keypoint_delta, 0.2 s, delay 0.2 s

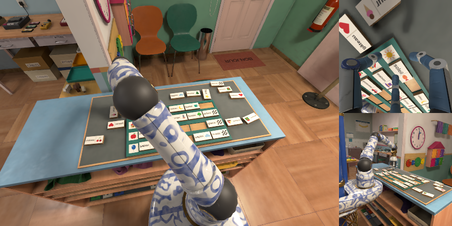R -194 591 504, -1 100 -1, 79 1 61, 66, tips 0 -41 147, 35 21 147, -35 20 147. Base. Camera 663, 0 79 62, 100 0 0

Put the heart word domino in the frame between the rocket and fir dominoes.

R405515511491501533513500466t500500500i500500500m500500500 B500500500
